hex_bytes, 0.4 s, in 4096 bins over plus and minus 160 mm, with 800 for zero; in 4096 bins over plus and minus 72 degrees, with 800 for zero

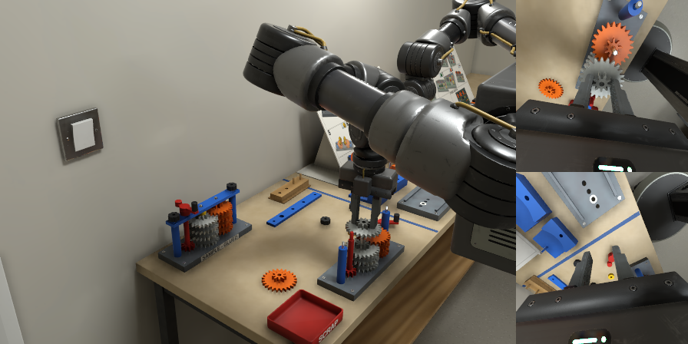R 368 555 1171, 0 100 0, 50 0 -86, 35. L 219 558 943, 0 100 0, 87 0 -50, 30. Base. Camera 1487, -1 42 91, 100 2 0

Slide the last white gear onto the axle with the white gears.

800800800800800800AEE7FE80395D800800800FFF800800800
